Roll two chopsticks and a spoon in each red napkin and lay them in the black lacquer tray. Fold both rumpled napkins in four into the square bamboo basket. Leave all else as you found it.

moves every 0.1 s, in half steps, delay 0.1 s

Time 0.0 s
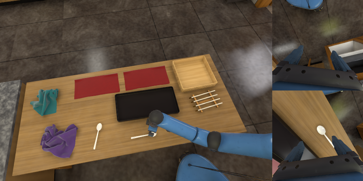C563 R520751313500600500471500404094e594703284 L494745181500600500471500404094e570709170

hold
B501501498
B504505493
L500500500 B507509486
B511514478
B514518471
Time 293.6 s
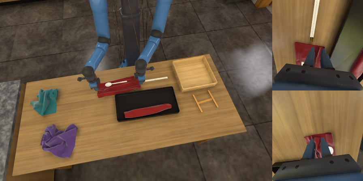C563 R415762393500600500481501598023e433716471 L502762406499600500519500402023e532713480

R468492540 L520494526
R468492540 L522494528
R466492542 L522492528
R468492540 L520492526
R470494536 L518494526
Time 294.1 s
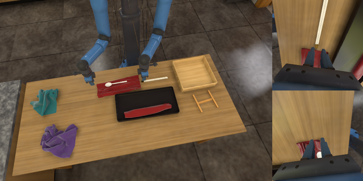C563 R406760405501600500481501598023e434716478 L508760414499600500519500402023e536715488

R478494526 L514494518
R486496518 L510496512
hold
hold
hold
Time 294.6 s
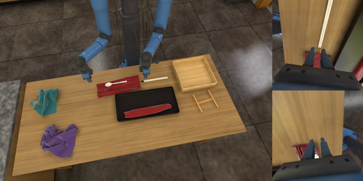C563 R402760409500600500481500598023e435717480 L510759417499600500519500402023e537715491

R508500500500500500497
R518500500
R536502500500498500500
R550504501
R558504503
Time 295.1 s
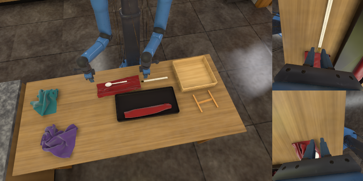C563 R408760408500600500480500598020e435717481 L510759417499600500519500402023e537715490

R560502501500498500500
R560502501
R560504501
R560504501500498498500
R560504501
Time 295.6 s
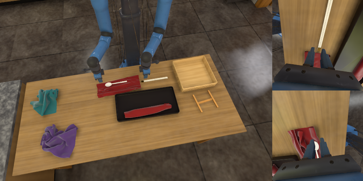C563 R426761409500600500479500598020e437717487 L510760417499600500519500402023e537715490

R560504501
R560504501500498500500
R560508501
R558512499
R552520497
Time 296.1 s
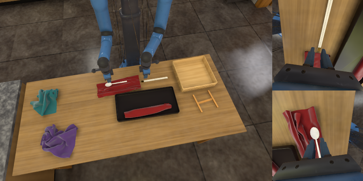C563 R442763409499600500478500597020e436717488 L510759417499600500519500402023e537715490

R544524496
R532520496
R520514498
R510506498
hold
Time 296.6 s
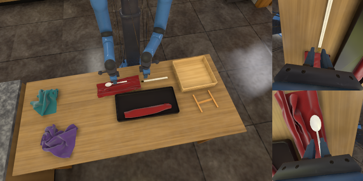C563 R450768408500600500478500597020e436717486 L510760417499600500519500402023e537715490

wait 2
R500502502
R500506502
R500510504
R500514504500502500500
R500516502
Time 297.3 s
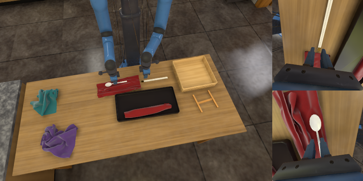C563 R450770409500600500478500598020e436717487 L510760417499600500519500402023e537715490

R500516502
R500516502
R500514500
R500510500
R500506500
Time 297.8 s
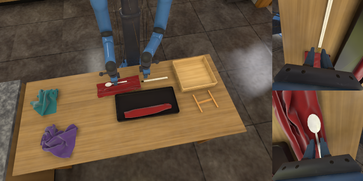C563 R450774409500600500478500598020e436717487 L510760417499600500519500402023e537715490

R500504500
hold
hold
hold
R500498500500500500497
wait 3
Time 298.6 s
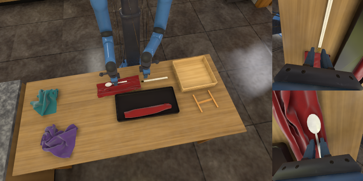C563 R450775409500600500478500598020e436717487 L510760417499600500519500402023e537715490

hold
R500500500500500500497
hold
R500500500500500500497
hold
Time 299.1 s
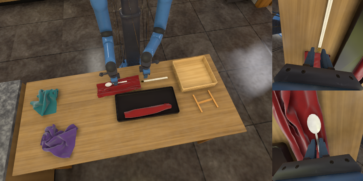C563 R450775409500600500478500598011e436717487 L510760417499600500519500402023e537715490

R500500502500500500497
hold
R500498500500500500497
hold
hold
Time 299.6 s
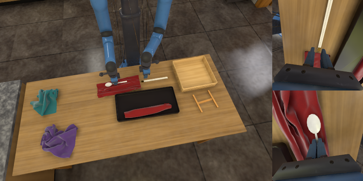C563 R450775409500600500478500598007e436717487 L510760417499600500519500402023e537715490

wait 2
R500496500
R500488500
R500478500
R498472500
R496470500
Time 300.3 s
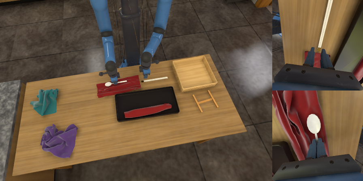C563 R450772409500600500478500598007e436717487 L510760417499600500519500402023e537715490

R492470500
R476474496
R458482490
R440490485500502500500
R424496481
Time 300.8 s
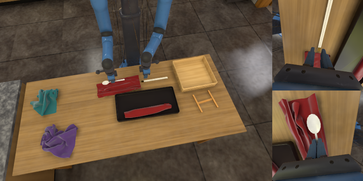C563 R443765407500600500479500598007e437717486 L510759417499600500519500402023e537715490

R418500479
R416500481
R416500481
R416500479
R418500479
